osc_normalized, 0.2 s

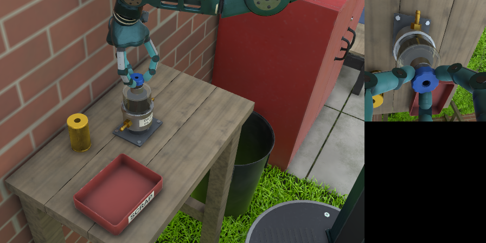R 631 -81 995, -16 20 -96, -59 77 26, 30, tips 0 -24 151, 20 11 151, -19 11 152. Camera 578 771 1676, -6 -72 -70, -100 3 5

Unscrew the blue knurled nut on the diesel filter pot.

[0.000, 0.000, 0.006, -0.005, -0.012, 0.655, 0.80, 0.000, 0.000, 0.000, 0.000, 0.000, 0.000, 0.000, 0.000, 0.000]
